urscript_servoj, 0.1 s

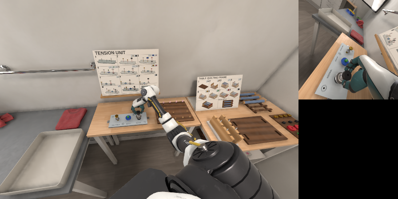R joints 26 25 91 54 -91 -46, 520 -294 889, 0 0 -100, 59 80 0, 28, tips 15 24 124, 24 67 126, 6 67 126, -10 40 66, -21 39 59. Torso joints 375. Base. Head -37 41. Camera 70 -55 1483, 59 -45 -67, -60 -80 1
servoj([0.4603, 0.4290, 1.5801, 0.9345, -1.5907, -0.8098])
rq_move(181)
set_thumb([0.015, 0.024, 0.124])
set_index([0.024, 0.067, 0.126])
set_middle([0.006, 0.067, 0.126])
set_ring([-0.010, 0.040, 0.066])
set_little([-0.021, 0.039, 0.059])
set_torso([0.375])
set_base([0.000, 0.000, 0.0000])
set_head([-0.6417, 0.7193])

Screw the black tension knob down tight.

servoj([0.4627, 0.4292, 1.5761, 0.9348, -1.5920, -0.8121])
rq_move(191)
set_thumb([0.015, 0.027, 0.123])
set_index([0.024, 0.064, 0.125])
set_middle([0.006, 0.066, 0.125])
